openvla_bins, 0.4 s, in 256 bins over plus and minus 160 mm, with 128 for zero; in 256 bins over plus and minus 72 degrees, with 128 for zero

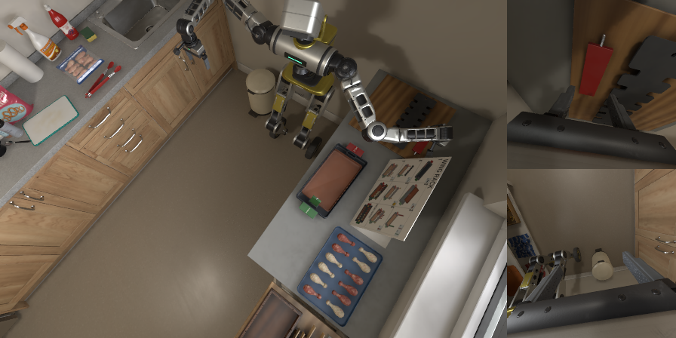R -285 -561 1278, 9 32 94, -81 -53 26, 110. L 890 -157 1241, 34 -3 94, -77 -58 27, 59. Base. Camera 1281, -9 -32 -94

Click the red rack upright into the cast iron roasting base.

128 128 128 128 128 128 255 131 142 157 128 129 128 138 128 128 128
